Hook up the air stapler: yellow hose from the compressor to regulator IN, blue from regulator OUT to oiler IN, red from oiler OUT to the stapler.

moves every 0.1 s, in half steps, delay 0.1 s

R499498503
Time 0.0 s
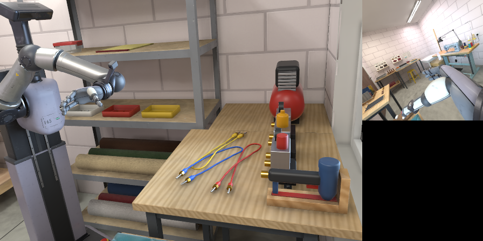C519 R428552454520524405403490477081t513490603i518589604m503589605r489590602e374521512

R499494503
R499480503e500482500
R498460501e500464500
R498440501e498448501
R498434501e498442501
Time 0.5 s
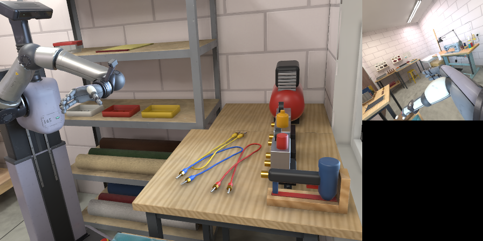C519 R429549454520524405403490477081t513490603i518589604m503589605r489590602e374517512

R499434503e498442501
R499440503e500444500
R501442502e500444500
R501448502e502444499
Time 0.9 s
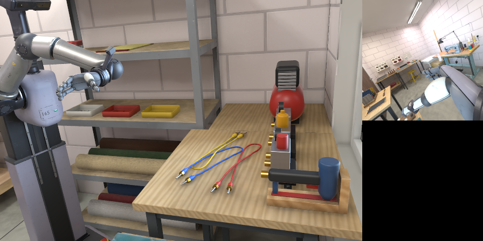C519 R428540454520524405403490477081t513490603i518589604m503589605r489590602e374511512

R498460501e504452498
R498478501
hold
hold
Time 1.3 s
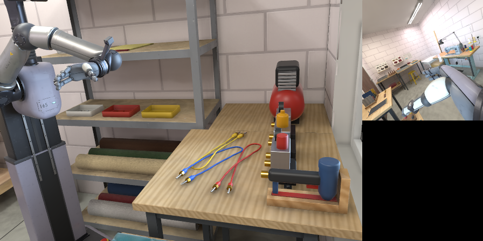C519 R428533454520524405403490477081t513490603i518589604m503589605r489590602e374503512

hold
hold
R499496503 B502500502
B508500509
B518500520
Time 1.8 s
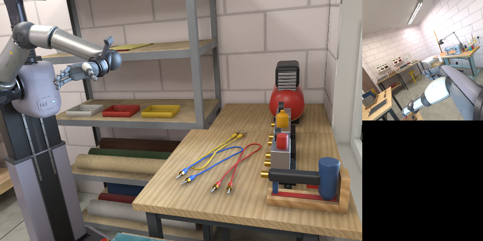C519 R429533454520524405403490477081t513490603i518589604m503589605r489590602e375503512

B528500531
B538501542
B546502551
B553503559
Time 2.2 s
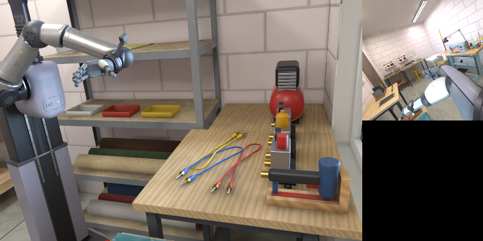C519 R445533456528524407405490469081t513490603i518589604m503589605r489590602e387503509

B559503567
B565503573
B569504577
B572505580
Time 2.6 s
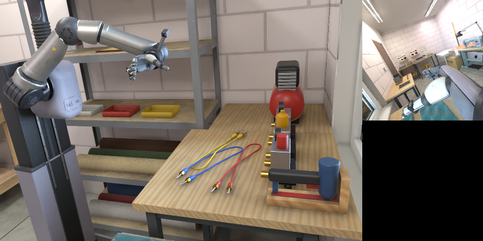C519 R490533468547524415414490450081t513490603i518589604m503589605r489590602e426503507

B573505582
B573504582
B572504581
B570504578
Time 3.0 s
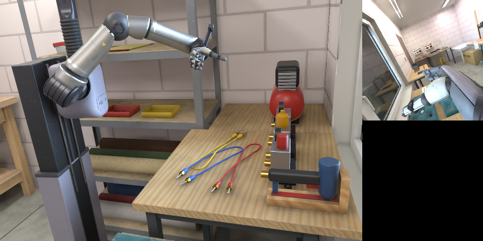C519 R530533487563524426426490434081t513490603i518589604m503589605r489590602e455503512

B565504573
B560504567
B553503560
B546502552
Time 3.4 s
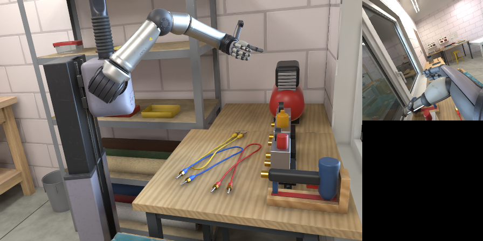C519 R570533519578524443443490418081t513490603i518589604m503589605r489590602e493502527

B537501542
B528500532
B519500521
B509500510
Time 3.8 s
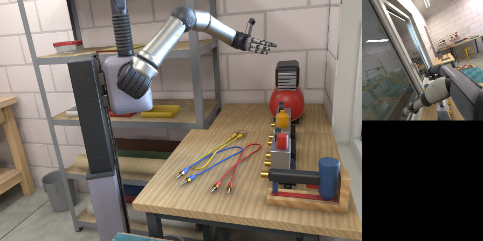C519 R584533536584524451452490413081t513490603i518589604m503589605r489590602e505502534

hold
hold
hold
hold
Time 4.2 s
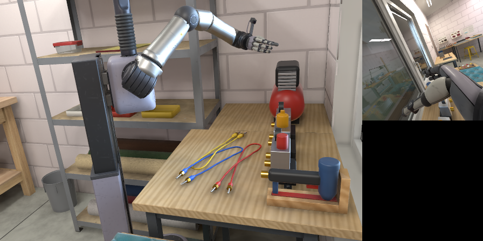C519 R586533539585524453454490412081t513490603i518589604m503589605r489590602e507502536

hold
hold
hold
hold
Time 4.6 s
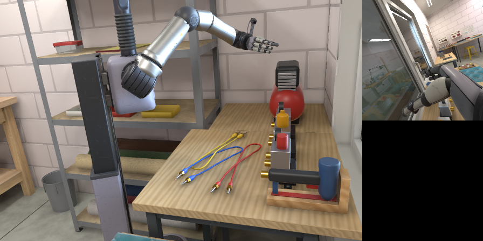C519 R586533539585524453454490412081t513490603i518589604m503589605r489590602e507503536

hold
Ri501500500r500487501
Ri502500500m501500500r500463494
Rm502500500r502448471
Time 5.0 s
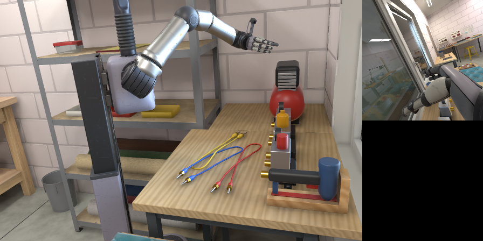C519 R586533539585524453454490412081t513490603i518589604m503589605r489581603e507503536

Rr502460456
Rr502484464
Rr501497484
Rr500499494
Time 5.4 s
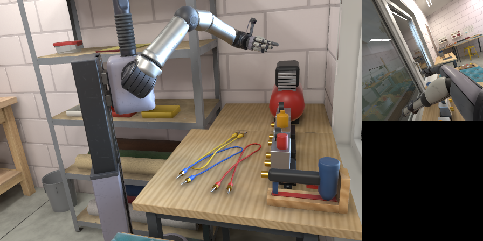C519 R586533539585524453454490412081t513490603i520589604m505589605r491534562e507503536

R498502501t500502501i500496501m500498500r500500496
R498538510505486511500t500511501i500486501m500489500
R498584521511470526500t500511501i500486501m500488500
R492626533516456539500t500513500i500489500m500488500
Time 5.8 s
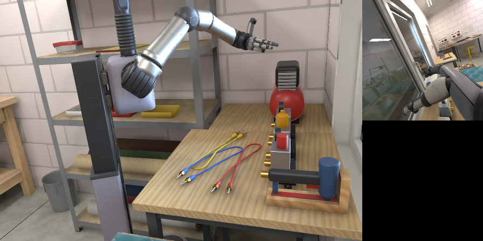C519 R586534539585525454455490411078t513493604i520583606m505586605r492534556e507503536

R486648539517448547500t500511500i500490500m500488500
R477654543516444553500t500513500i500489500m500488500
R469656545512442554500t500513500i500489500m500488500
R458654546507442557500t500511500i500495500m500489500
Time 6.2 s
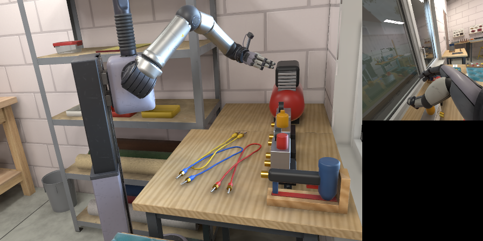C519 R585555545586546478480490403047t513509605i520567606m505569605r492534555e509502531

R450652543502442557500t500503500i500495500m500495500
R440648542498440557500t500503500m500497500
R432646539493440556500i500497499
R424642532490440555500t500509498i500495498m500495498r500500499
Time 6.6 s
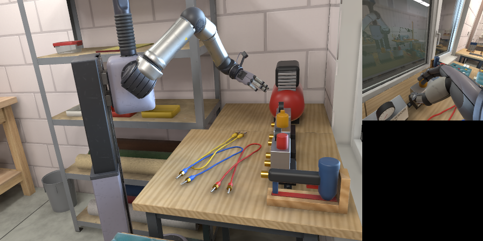C519 R579579553571570503513492401030t513517605i520560606m505560605r492534555e513505527

R420636528484442553500t500502500i500499500m500499500r500500501
R419630521481444550500i500501500r500500501
R422624515478446545500t500497501i500502501
R438618511479452538500
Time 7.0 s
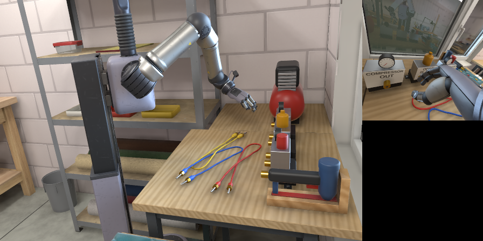C519 R565604558542589516548494412024t513521604i520558605m505558605r492534556e519511527

R460610509482462530500
R478582509488474520500
hold
R496520502
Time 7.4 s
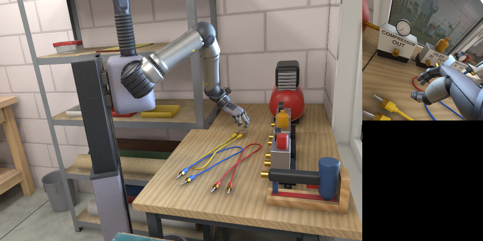C519 R558619560526596515564495423026t513520605i520558605m505558605r492534556e521518530

R498506501
hold
hold
R497512520498500501500
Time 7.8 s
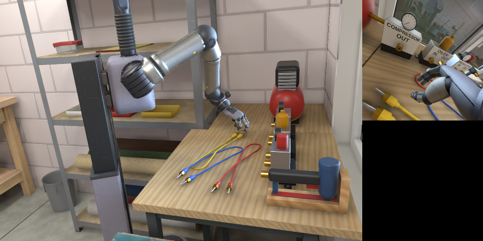C519 R558622560523596515566495425026t513520605i520558605m505558605r492534556e522520530

R495524539496498502500
R494536555
R496542558497496504500
R499544546
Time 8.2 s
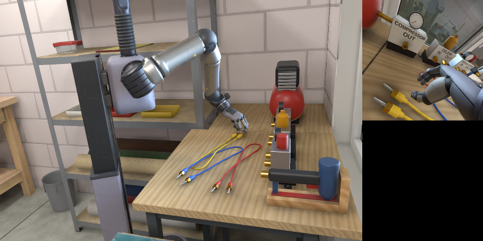C519 R558626566522597513567495426026t513520605i520558605m505558605r492534556e522525535

R500544531e512556514
R502538517e513550504
R502532508
R505526497
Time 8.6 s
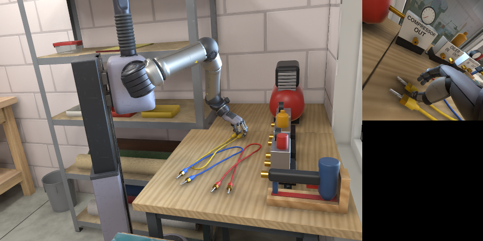C519 R558632570521597513568495426026t513520605i520558605m505558605r492534556e524531537

R507522492
R506516490
hold
hold
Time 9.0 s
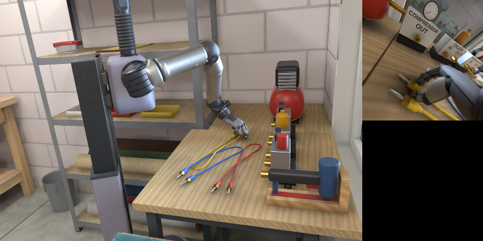C519 R559634569521597514568495427027t513519605i520558605m505558605r492534556e525534537

Rm500501500
Rt499502499
hold
Rt499503500
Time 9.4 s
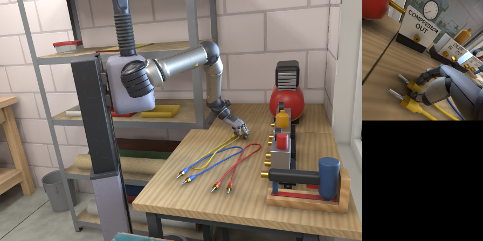C519 R559635569521597514568496427028t513518604i520558605m505558605r492534556e525534536

hold
R502506499t499506500i500495500m500496501
R504506500
Rt499507500i500494500m500495500
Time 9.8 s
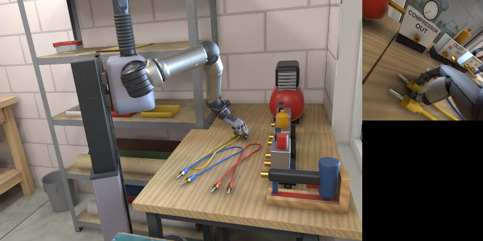C519 R559634569521597514568495427024t513520605i520556606m505557605r492534556e525534536

Rt499506500i500494500m500495500
Rt500505500i500494500m500495500
Rt500507500i500494500m500495500
Rt500502499i500499499m500495500
